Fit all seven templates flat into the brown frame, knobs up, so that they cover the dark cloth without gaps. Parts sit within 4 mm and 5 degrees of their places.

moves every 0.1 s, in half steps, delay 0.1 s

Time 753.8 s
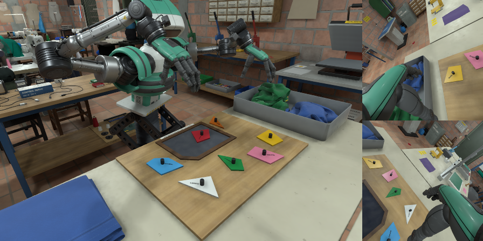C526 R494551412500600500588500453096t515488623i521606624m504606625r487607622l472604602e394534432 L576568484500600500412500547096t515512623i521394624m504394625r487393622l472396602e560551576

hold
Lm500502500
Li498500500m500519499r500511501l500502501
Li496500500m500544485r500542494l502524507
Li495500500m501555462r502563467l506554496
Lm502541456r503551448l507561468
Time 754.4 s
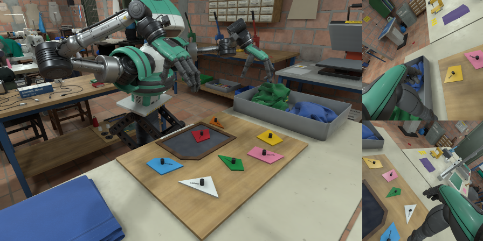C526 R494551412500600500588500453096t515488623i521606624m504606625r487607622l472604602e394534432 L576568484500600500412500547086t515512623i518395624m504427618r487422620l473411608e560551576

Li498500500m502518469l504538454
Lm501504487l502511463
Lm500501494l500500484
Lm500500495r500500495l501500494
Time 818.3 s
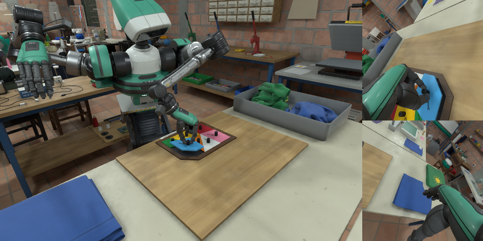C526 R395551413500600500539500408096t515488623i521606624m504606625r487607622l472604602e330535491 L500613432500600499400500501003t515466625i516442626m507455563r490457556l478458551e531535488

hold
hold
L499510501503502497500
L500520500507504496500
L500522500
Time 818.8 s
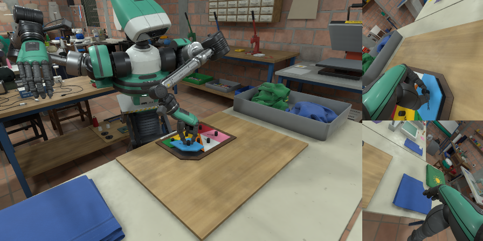C526 R395551413500600500539500408096t515488623i521606624m504606625r487607622l472604602e330535491 L500614432500600500400500500003t515466625i516442626m507455563r490457556l478458551e530536487

L501516499
L500512500
L499510501
L499508501
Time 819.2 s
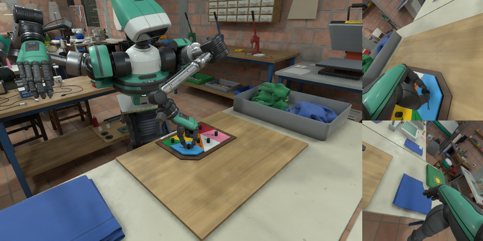C526 R395551413500600500539500408096t515488623i521606624m504606625r487607622l472604602e330535491 L500618432501600503400501501003t515466625i516442626m507455563r490457556l478458551e529538486

L500508500t501493498i501508498
L500508500t500498499i500503499
L500506500t500501500i500499500
Lt500501500
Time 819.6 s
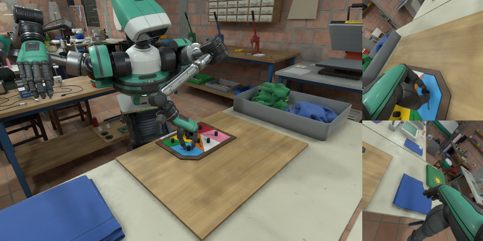C526 R395551413500600500539500408096t515488623i521606624m504606625r487607622l472604602e330535491 L500620432501600503400501501003t515467625i516442626m507455563r490457556l478458551e529539486

Lt500501500i500498500
Lt500502500i500498500
Lt500506500i499493499m500500502r500501501l500501501
Lt500507500i499492499r500501502l501503503
Lt500504500m500501507r500502506l500501504
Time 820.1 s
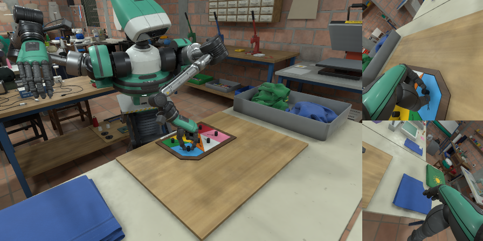C526 R395551413500600500539500408096t515488623i521606624m504606625r487607622l472604602e330535491 L500620432501600503400501501008t515470625i516439626m507455563r490457556l478458551e529539486

Lt500501500m500501504r500501504l501502504
L500494500m500501507r500501507l501501505
L500486500m499500505r500501505
L500472500i500501500m499500505r500501504l500500503
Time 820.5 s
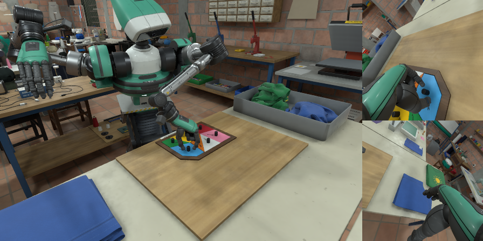C526 R395551413500600500539500408096t515488623i521606624m504606625r487607622l472604602e330535491 L500620432501600503400501501015t515474625i515432625m507457569r490459562l478461556e529539486

L500460500l500500502e498474507
L506458503500504500500t500505500i500495500r500500501
L512468508500510500500t500511500i500489500
L529466514500520500500t500516500i500484500
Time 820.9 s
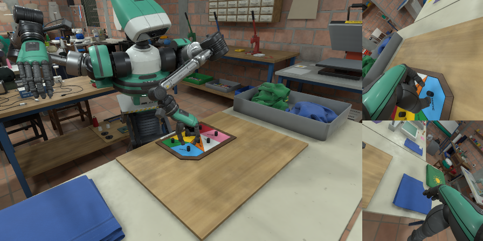C526 R395551413500600500539500408096t515488623i521606624m504606625r487607622l472604602e330535491 L501612432501600503400501503018t515477625i515430625m506457574r490460566l478461559e531534488

L552450520500534503500t500518500i500483500
L571430530500550503500t500518500i500483500
L585416536500560503500t500518500i500483500
L584414537499562501500t500517498i500484498e597464628
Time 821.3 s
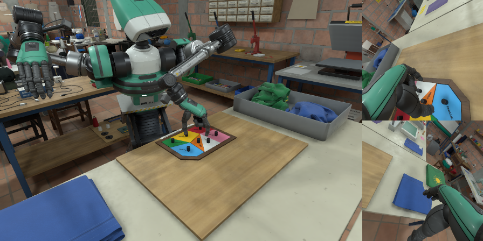C526 R395551413501600500539500408096t515488623i521606624m504606625r487607622l472604602e330535491 L512602437501600502405500530051t515498625i515408626m506457574r490460566l478461560e547526504

L578422534497556503500e582482626
L560440526499544501500
L542460516500530500500
L524476508500518500500
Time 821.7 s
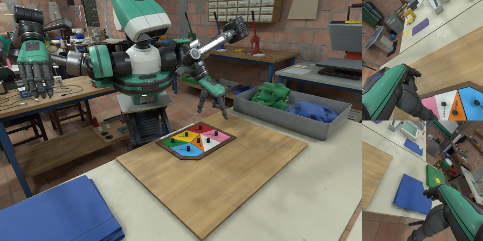C526 R395551413500600500539500408096t515488623i521606624m504606625r487607622l472604602e330535491 L525588442500600500419500559070t515512623i515397625m506457574r490460566l478461560e559524522

hold
hold
hold
hold
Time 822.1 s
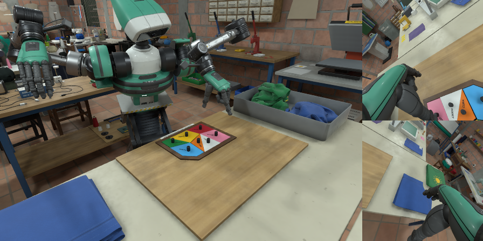C526 R395551413500600500539500408096t515488623i521606624m504606625r487607622l472604602e330535491 L528585443500600500425500566070t515512623i515398625m506457574r490460566l478461560e561525527

hold
hold
hold
hold
